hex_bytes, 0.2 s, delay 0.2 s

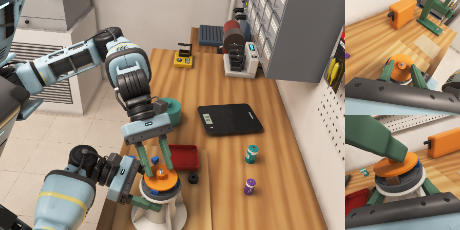R 3 628 490, 95 26 -19, -20 1 -98, 79. L -3 546 498, 34 69 -64, -88 0 -47, 44. Base. Camera 729, 3 61 79, 100 -5 0

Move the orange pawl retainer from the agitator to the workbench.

8008008008008008005C78007FF80A8008008009AA800800800
